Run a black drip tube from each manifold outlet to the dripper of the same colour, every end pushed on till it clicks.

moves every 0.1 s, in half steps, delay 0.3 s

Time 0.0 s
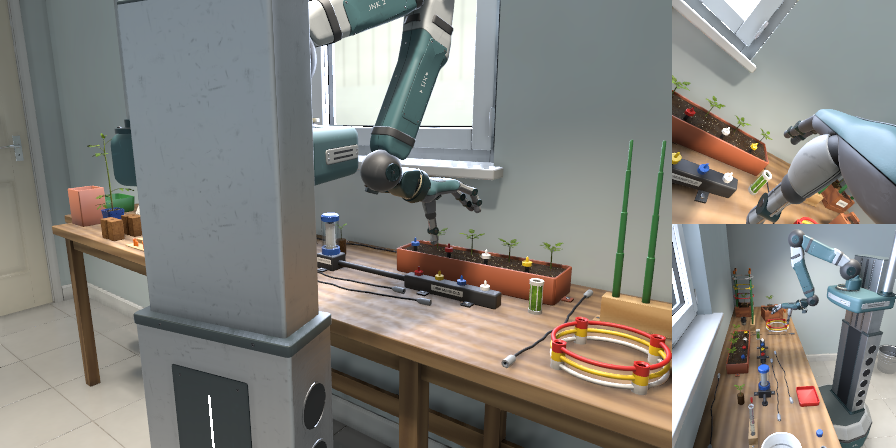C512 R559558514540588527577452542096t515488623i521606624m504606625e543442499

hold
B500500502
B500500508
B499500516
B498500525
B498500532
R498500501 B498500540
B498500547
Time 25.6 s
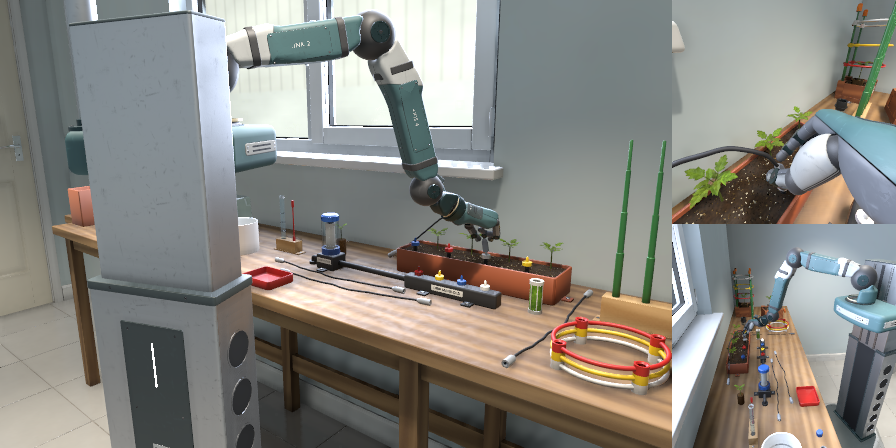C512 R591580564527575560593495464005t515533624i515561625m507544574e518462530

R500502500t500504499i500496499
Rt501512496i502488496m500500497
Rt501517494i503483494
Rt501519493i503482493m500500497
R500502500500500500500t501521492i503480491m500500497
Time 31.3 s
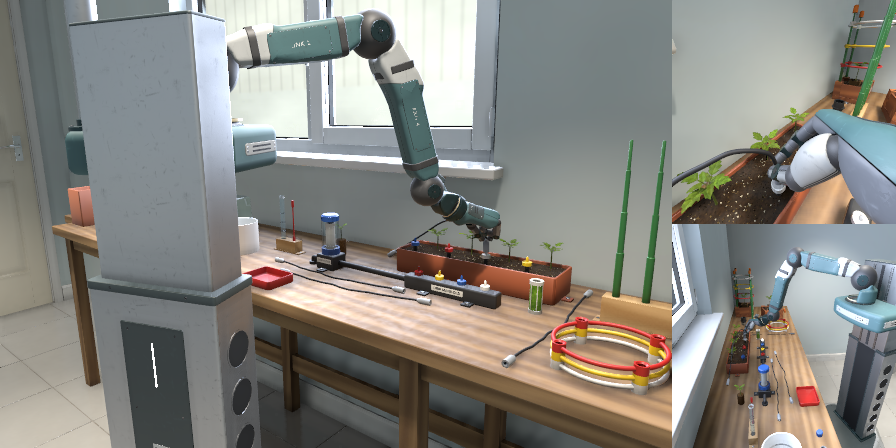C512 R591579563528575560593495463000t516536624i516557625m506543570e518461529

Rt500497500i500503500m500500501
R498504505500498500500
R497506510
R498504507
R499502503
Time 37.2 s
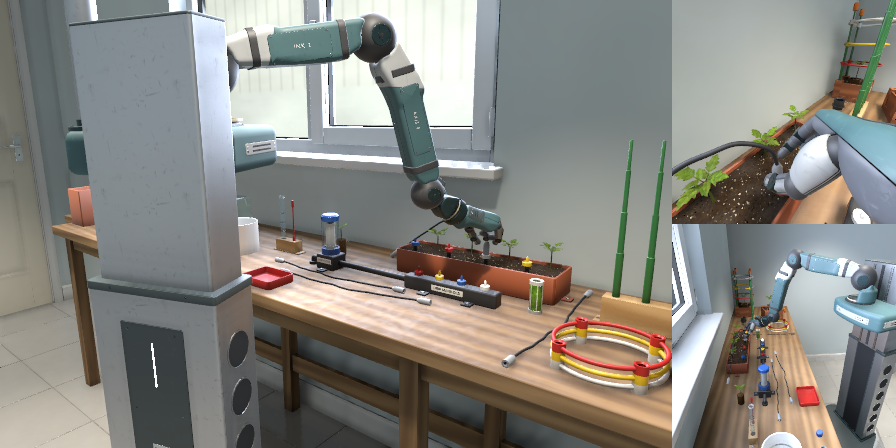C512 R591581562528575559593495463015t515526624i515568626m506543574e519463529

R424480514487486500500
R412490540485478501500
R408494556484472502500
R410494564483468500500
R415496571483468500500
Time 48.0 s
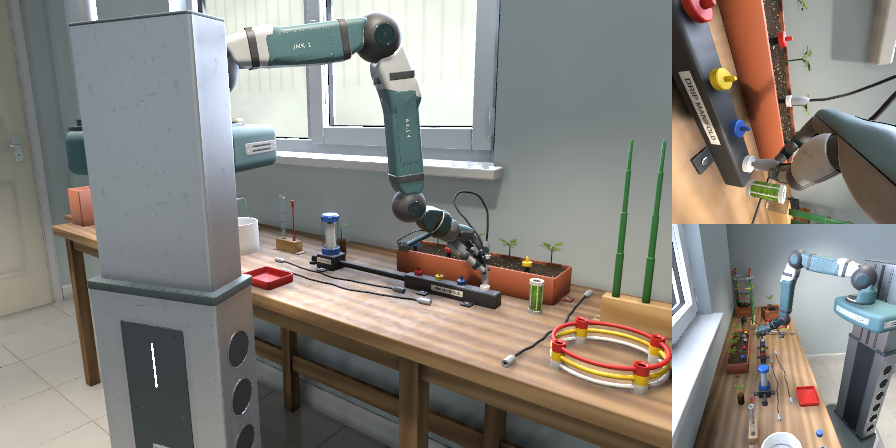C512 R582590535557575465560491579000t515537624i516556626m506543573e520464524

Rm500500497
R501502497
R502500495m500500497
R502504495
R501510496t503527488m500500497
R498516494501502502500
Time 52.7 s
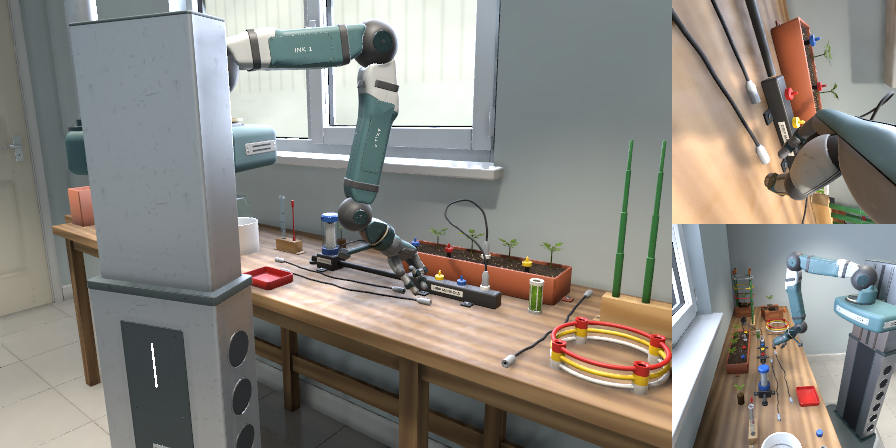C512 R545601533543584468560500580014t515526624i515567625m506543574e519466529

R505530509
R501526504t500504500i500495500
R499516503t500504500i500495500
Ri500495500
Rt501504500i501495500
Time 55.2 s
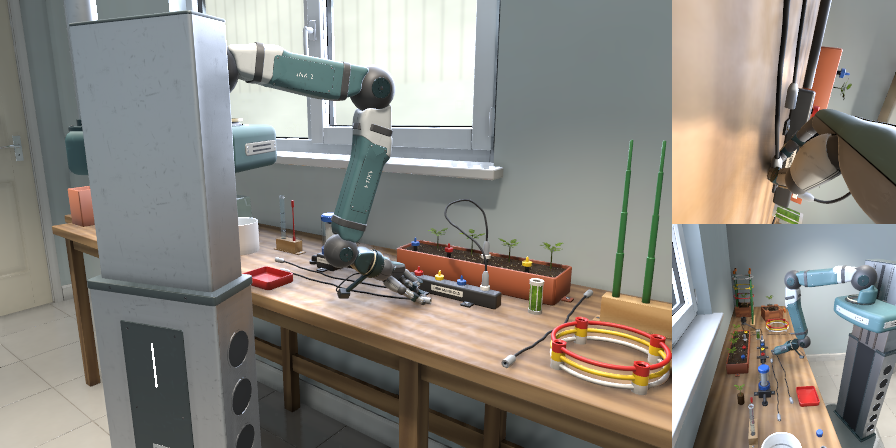C512 R547608538574559469539499592001t515534624i516557626m506544570e518489533

R483456487529520511500m500500497
R481458488529520511500t503512496i501488495m500500497
R480458492529520511500t503510497i502490496m500500497
R482456496531520510500m500501498
R483456500531518510500m500501498
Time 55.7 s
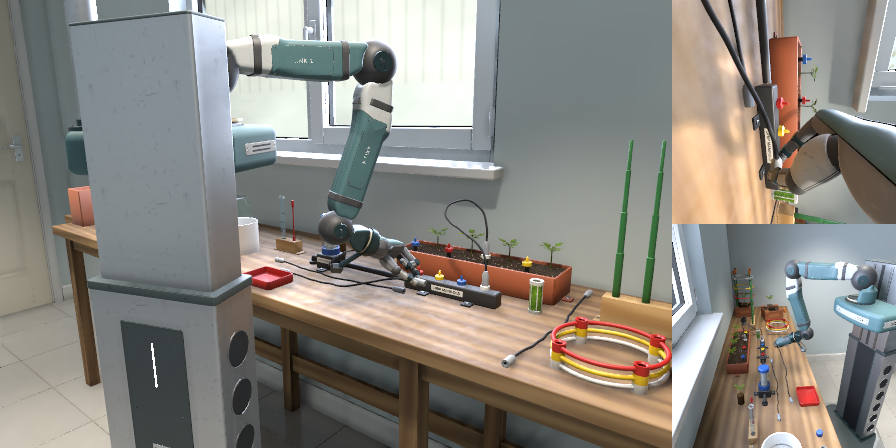C512 R543596536565571473552484584002t514534624i516558626m506544566e519476532

R484458504531518510500i501490497m500501499
R484458510531516510500
R486458515531516510500
R490460519532516512500
R495468521532516512500
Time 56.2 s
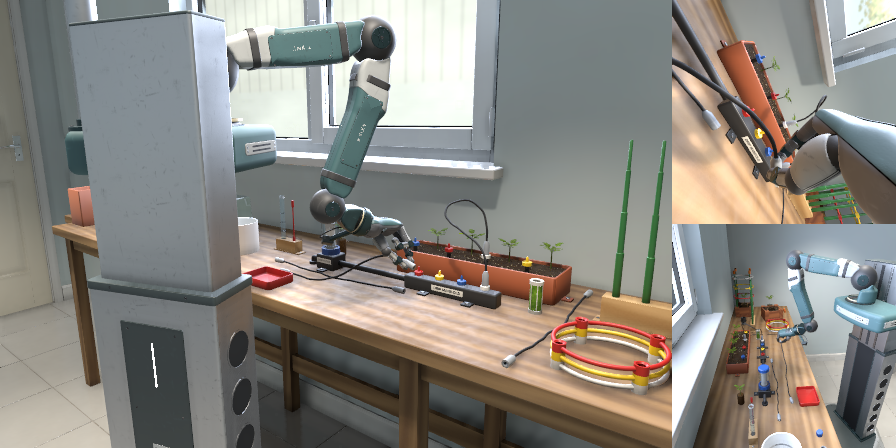C512 R538584536553583485568468566003t515534624i516558625m506545563e519465530

R500476523532516512500
R507482525534516511500
R511488526532516512500
R516494528532514512500
R519500529532514512500
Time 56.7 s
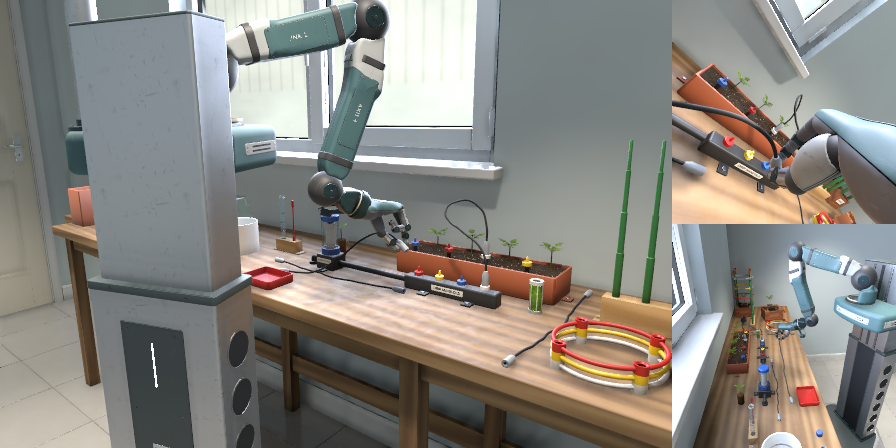C512 R536576542543590505580459544003t515534624i516557626m506545563e516455532

R522508531532516512500
R523512530532516512500
R525512527532516512500
R524512525532516512500
R519514523531516515500
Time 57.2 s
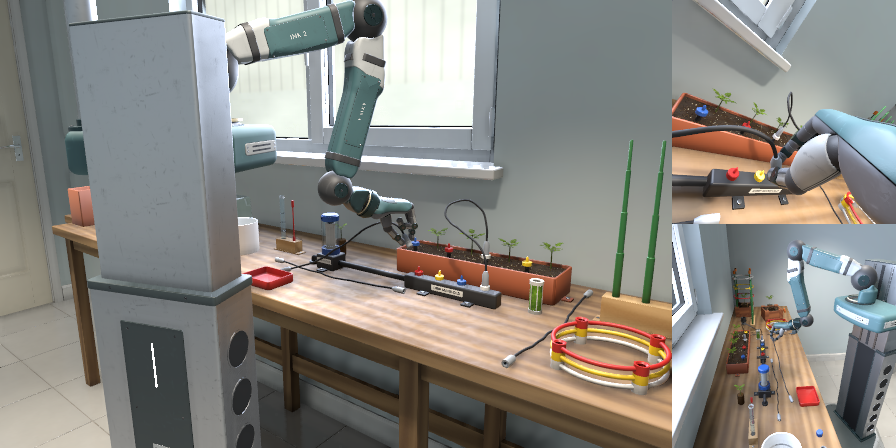C512 R540576551535590527590460519003t515534624i516557626m506545563e514453534

R518514521531516515500
R517514517530516513500
R514514514530518513500
R513514512532518512500
R512516510530518513500
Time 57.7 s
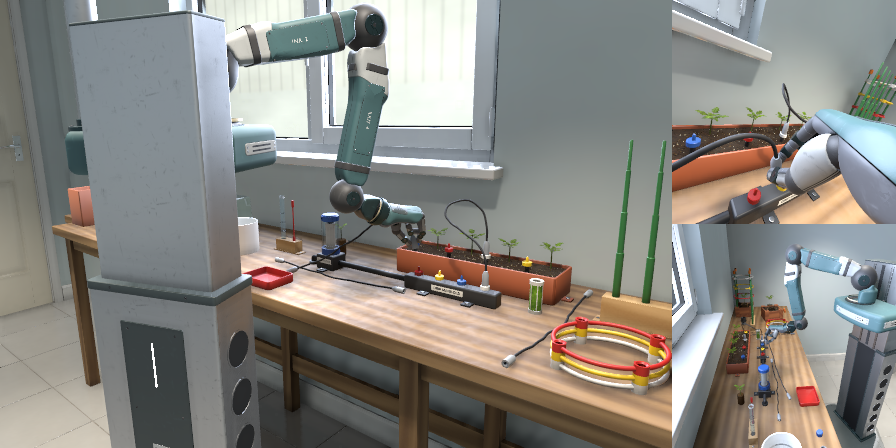C512 R545579558530584546595468496003t515534624i516557626m506545563e515458536

R510524509527516511500
R506532506523514511500
R503534501515508507500
R500530500508504504500
R499518498
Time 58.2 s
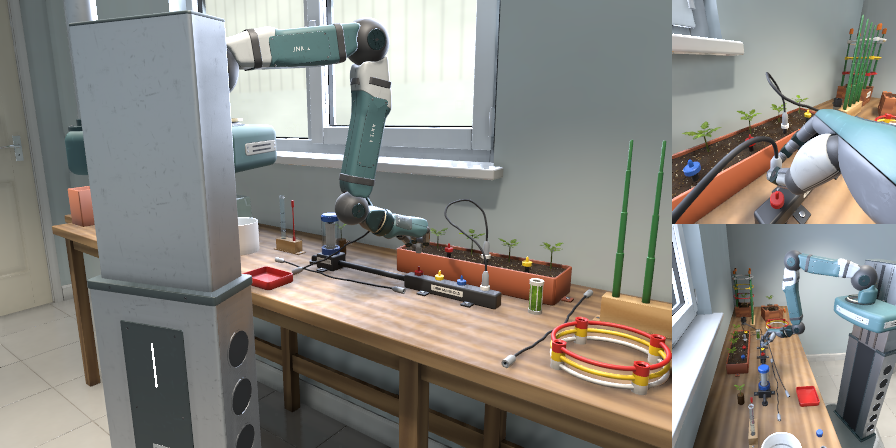C512 R549584562529570565595486473003t515534624i516557626m506545563e516464538

hold
hold
R500500500
hold
hold
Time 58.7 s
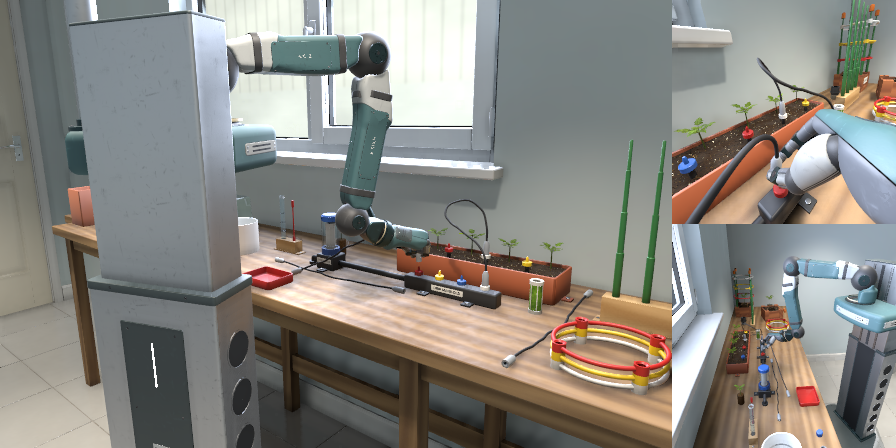C512 R549589562530568568595489469003t515534624i516557626m506545563e517471538

hold
hold
hold
hold
hold
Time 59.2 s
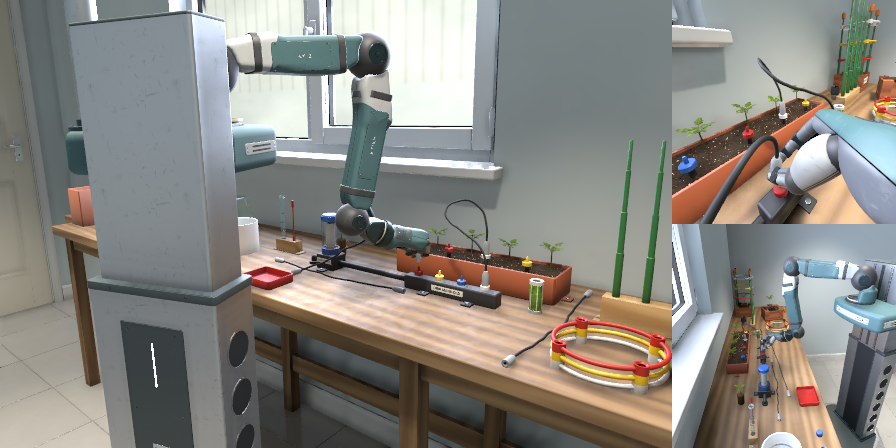C512 R549589562529568568595489469003t515534624i516557626m506545563e517471538

hold
hold
hold
hold
hold
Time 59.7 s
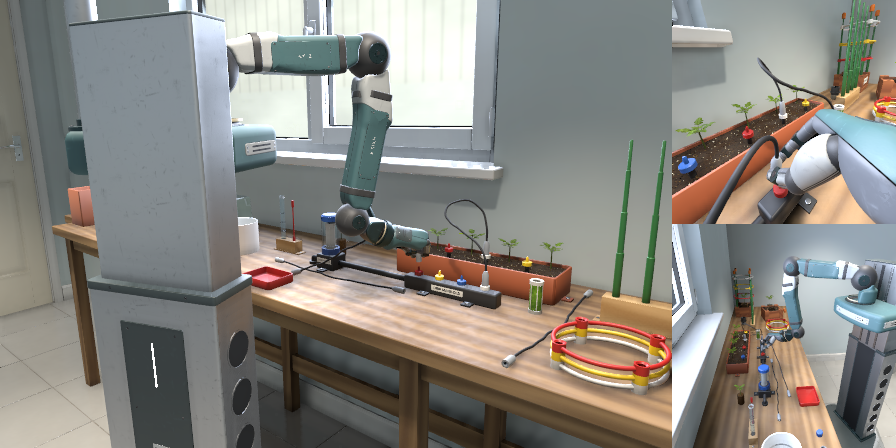C512 R549589562529568567595489469003t515534624i516557626m506545563e517471538

hold
hold
hold
hold
hold
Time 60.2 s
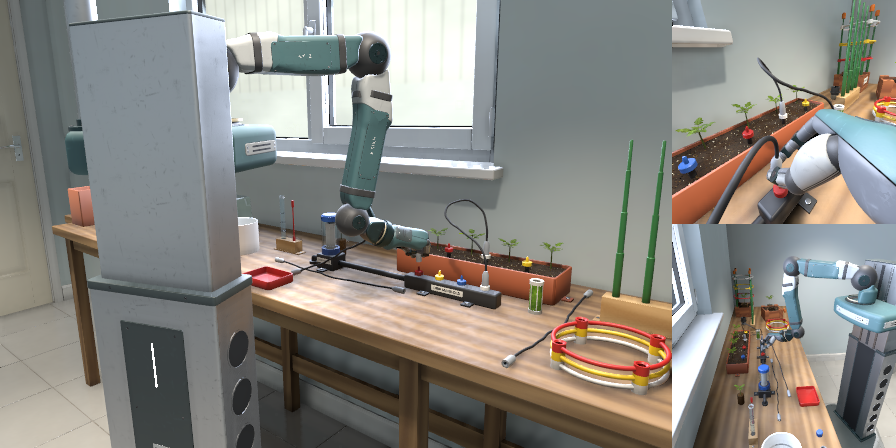C512 R549589562529568567595489469003t515534624i516557626m506545563e517471538

R503502501487496507500
R504504501477490513500
R504506501477490513500t502512497
R502510499484492510500
R502512499491496505500t501511497i501491497
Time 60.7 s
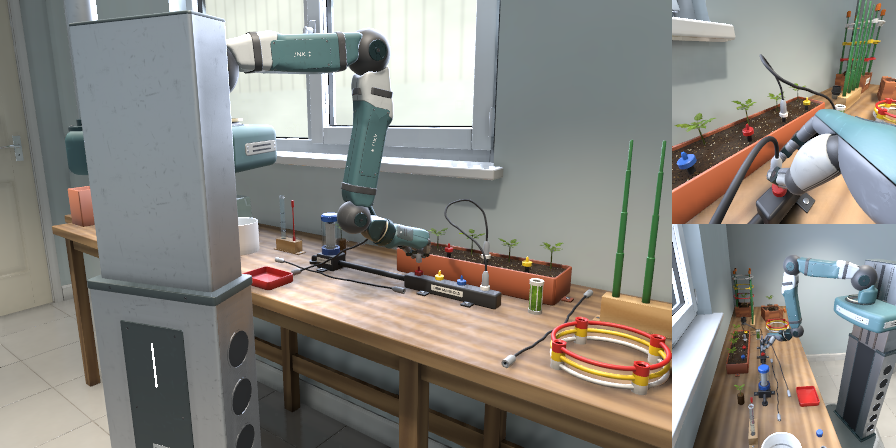C512 R549589562527570565595490471003t515534624i516557626m506545563e516470538

R500516500
R500516500
R500514500
R500512500t501512496i502488496
Rt501515495i503486495
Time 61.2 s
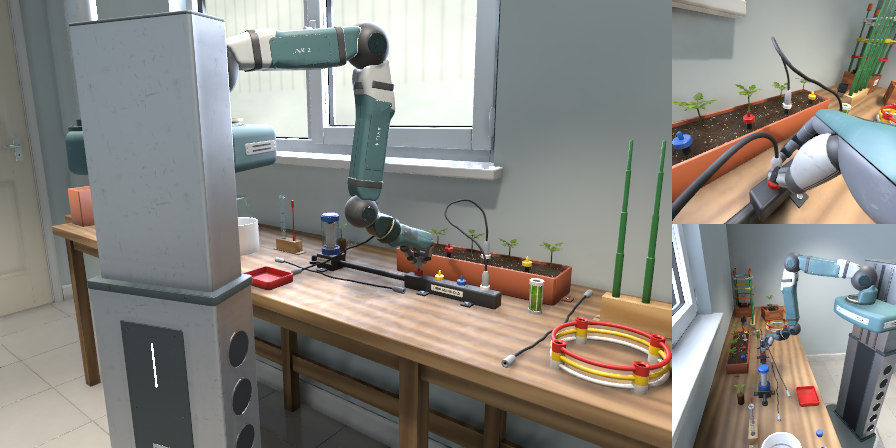C512 R550593562519580557597493478002t515534624i516558626m506545563e516466538

Rt501517494i503483494
Rt501518493i503481492
Rt501520492i503479491
Rt501521492i504478491
Rt500519493i503481492
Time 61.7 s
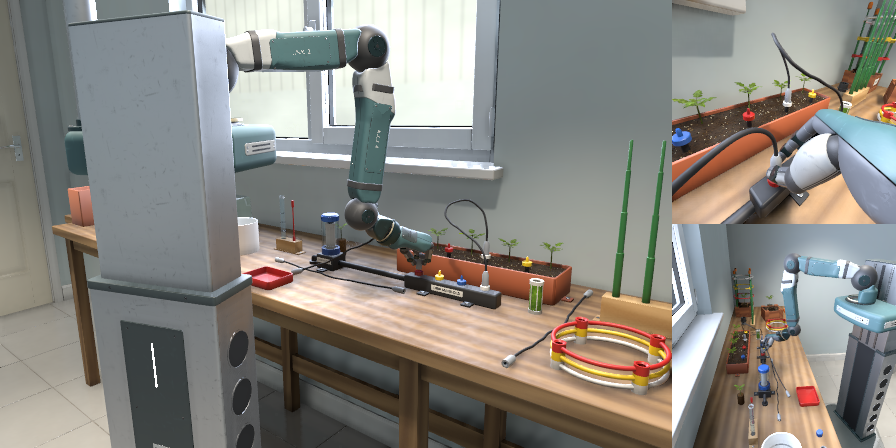C512 R550594562519580557597493478002t517535624i517558626m506545563e516468538

R500502500t500509497i501491497
R500500500t500499500i500501500
R501496502t500497500i500503500
R501492502t500496500i499504500
R501484504
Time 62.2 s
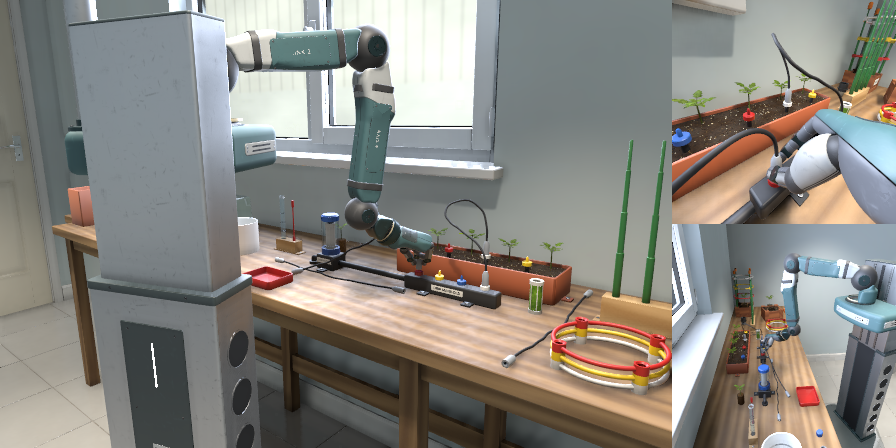C512 R550594562519580557597494478002t517534624i516558626m506545563e516468538

R501478504501502502500i500502500
R501484502t499500500i500502500m500498503
Rm500499507
R501498502500500500500m500499505
Rm500500503
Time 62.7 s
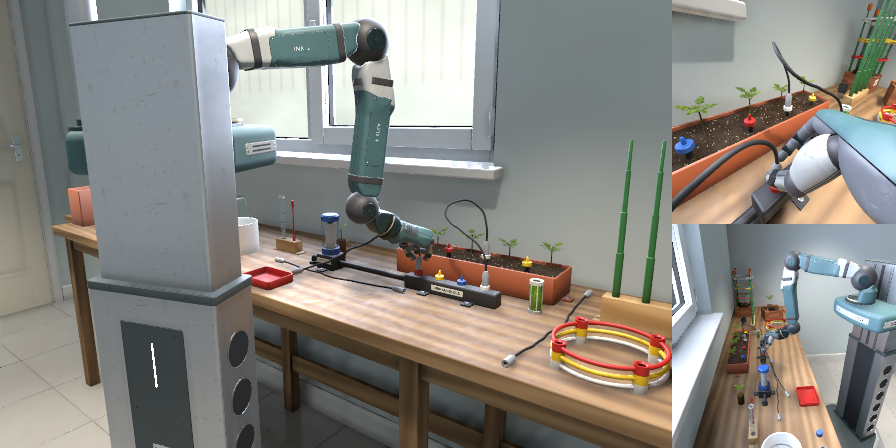C512 R550590563518580558597495477008t516530624i515562626m506545563e516464538

Rm500500502
Rm500500502
Rt499504501i500494500m500500506
R498500501
Rt500504500i501493499
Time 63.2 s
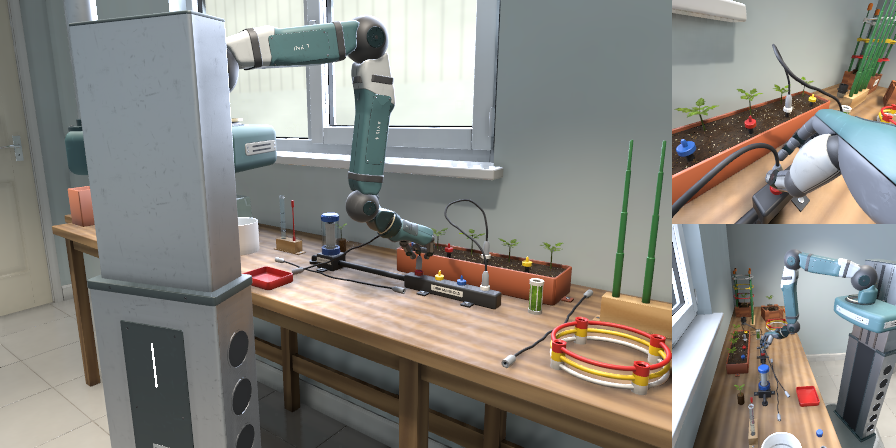C512 R550590563518580558597495477008t516530624i515564626m507543569e515463538

Rt500506500i501493500
Rt500506500i501494500
Rt501505498i501495498m500500499
R498502501t501513495i502487494m500500497
Rt502522490i504479489
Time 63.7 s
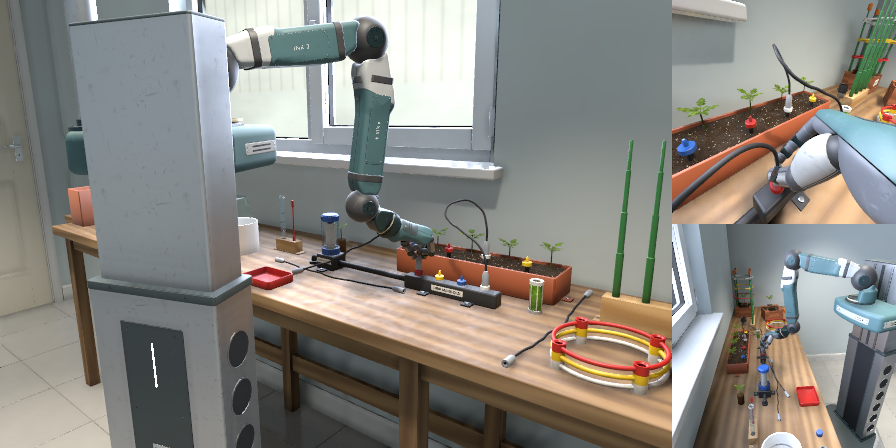C512 R550590563518580558597495477000t515535625i516557627m507543575e515463538

Rt503527488i505475487m500500497
Rt503527489i505475488m500500497
Rm500500497
Rm500500497
Rm500500497
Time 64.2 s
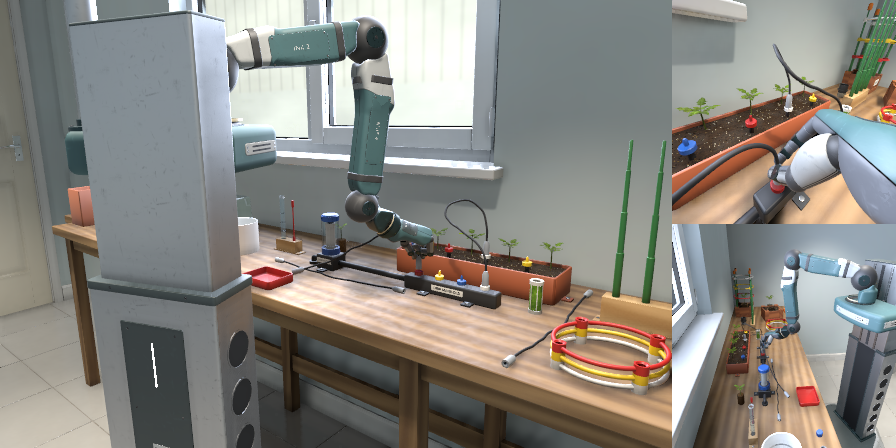C512 R550590563518580558597495477000t516537624i516555625m507543571e515463538

R502500499
R502500495m500500497
R502500493500502500500
R502504495m500500497
R501510497
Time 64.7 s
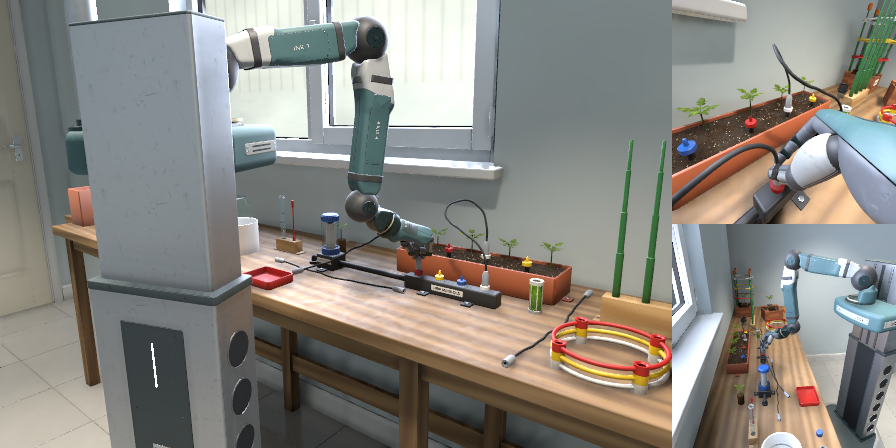C512 R550590563518580558597495477000t516537624i516555625m507543567e515463538

R502514499
R502520499m500501499
R499522498
R499524498
hold
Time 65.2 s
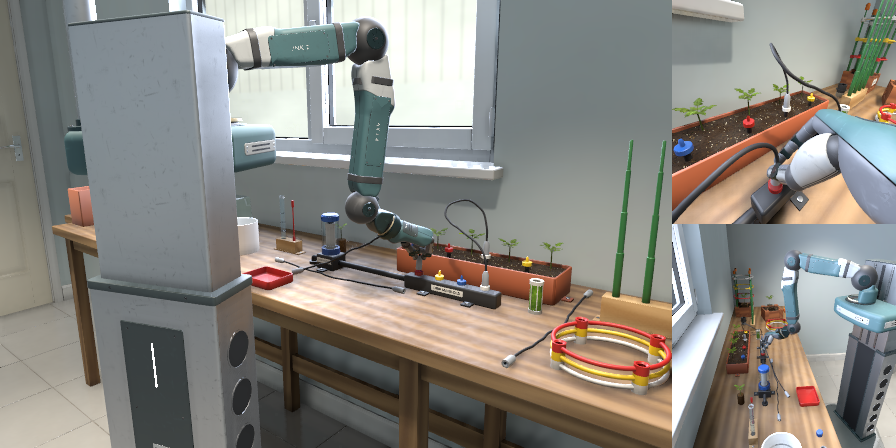C512 R550591562519579558597495476000t517537624i516555625m507544564e516464537

hold
R497516499
R495514498
R496510499
R498506501
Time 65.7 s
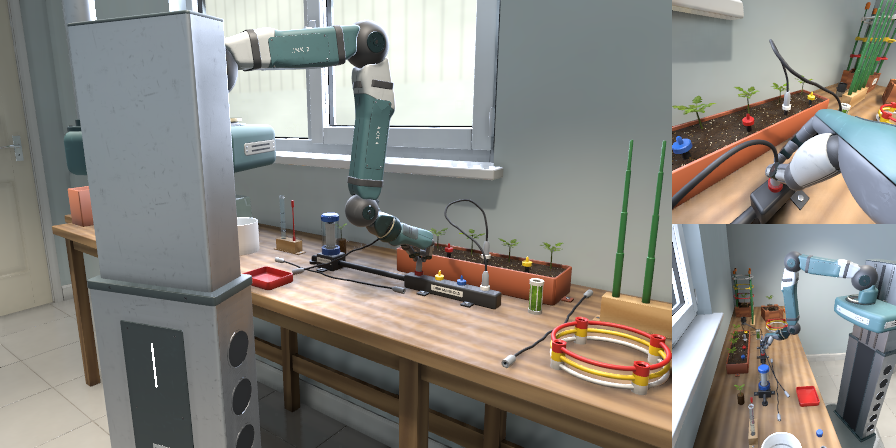C512 R550592562519579558597494476000t519537624i516555625m507545563e516466538

R498502501t499518493i503483493m500500502
R498498501t497502498i500499498m500499507
Rt497491500i499511500m500499506
Rt497490500i499512500m499499508
Rt498489500i499512500
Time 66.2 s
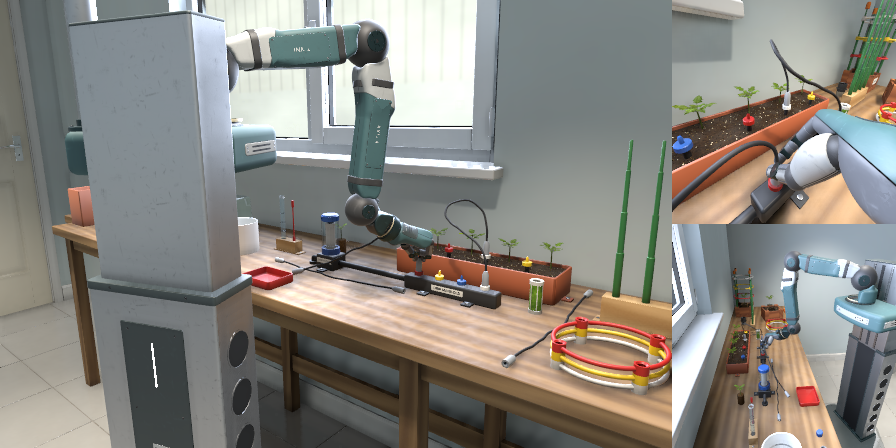C512 R550592562518579558597495476000t518537624i516555625m507544564e516465538

Rt499495500i499505500
Rt500499500i500501500m500501502
hold
Rm500500501
hold
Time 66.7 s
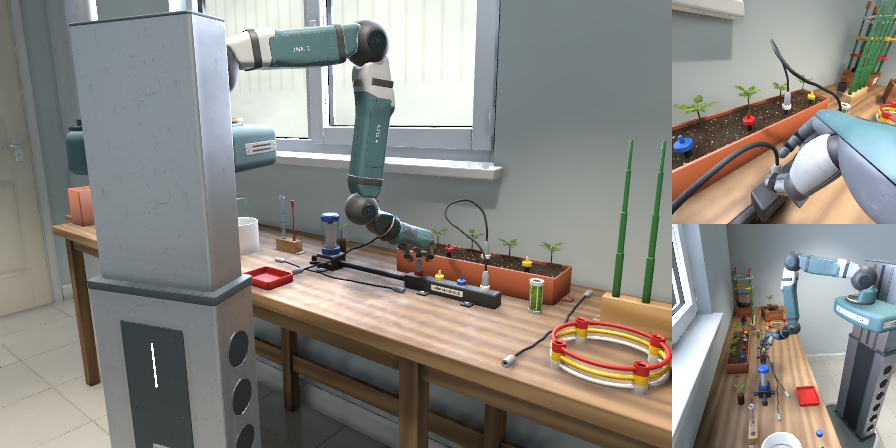C512 R550592562518580558597495477015t515525624i515568625m506543573e516465538

hold
hold
R495490485500502500500
R485480471500504500500
R468474463496502499500
